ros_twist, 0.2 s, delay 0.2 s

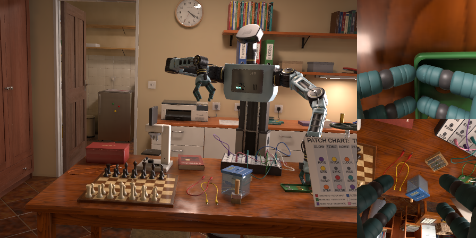R 441 -137 1147, 32 30 -90, -68 73 0, 48, tips 19 -32 131, 19 32 131, -19 32 131, -19 -32 131. L 481 440 757, 0 0 -100, 90 44 0, 0, tips 19 8 109, 19 -8 109, -19 -7 109, -19 8 109. Base. Camera 2223 615 1319, -88 -45 -15, -46 89 3

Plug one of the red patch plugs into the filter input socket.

right_twist: {linear: {x: 0.000, y: 0.000, z: 0.000}, angular: {x: 0.00, y: 0.00, z: 0.00}}
right_gripper: {position: 0.048}
right_thumb: {thumb_x: 0.000, thumb_y: 0.000, thumb_z: 0.000}
right_index: {index_x: 0.000, index_y: 0.000, index_z: 0.000}
right_middle: {middle_x: 0.000, middle_y: 0.000, middle_z: 0.000}
right_ring: {ring_x: 0.000, ring_y: 0.000, ring_z: 0.000}
left_twist: {linear: {x: -0.042, y: -0.027, z: 0.000}, angular: {x: 0.00, y: 0.00, z: 0.00}}
left_gripper: {position: 0.000}
left_thumb: {thumb_x: 0.000, thumb_y: 0.000, thumb_z: 0.000}
left_index: {index_x: 0.000, index_y: 0.000, index_z: 0.000}
left_middle: {middle_x: 0.000, middle_y: 0.000, middle_z: 0.000}
left_ring: {ring_x: 0.000, ring_y: 0.000, ring_z: 0.000}
cmd_vel: {linear: {x: 0.000, y: 0.000}, angular: {z: 0.00}}
